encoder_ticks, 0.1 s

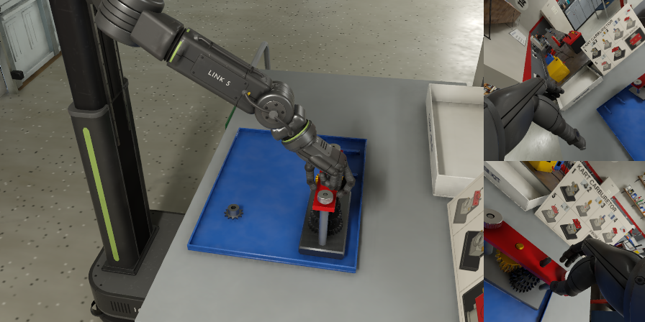R joints 85 60 -120 65 95 -21 11, 598 -477 150, 0 -1 -100, 100 -4 0, 37, tips 14 14 104, 20 65 105, 5 64 105, -8 34 56, -18 33 50. L joints 135 0 -112 88 -81 68 -95, 501 -100 486, 0 0 -100, -100 0 0, 81, tips 13 10 103, 18 -89 104, 3 -90 105, -11 -90 102, -24 -88 86. Torso joints 886. Base. Camera 643 -1302 797, -20 79 -58, 98 22 -4
3013,2728,688,2786,3124,1806,2177,37,14,14,104,20,65,105,5,64,105,-8,34,56,-18,33,50,3584,2047,768,3051,1131,2821,965,81,13,10,103,18,-89,104,3,-90,105,-11,-90,102,-24,-88,86,886,0,0,2048

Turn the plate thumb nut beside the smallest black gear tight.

3011,2769,693,2814,3131,1809,2151,37,13,14,104,19,64,105,5,64,105,-8,34,55,-18,33,50,3584,2041,769,3046,1132,2823,966,81,13,10,103,18,-89,104,3,-90,105,-11,-90,102,-24,-88,86,886,0,0,2048
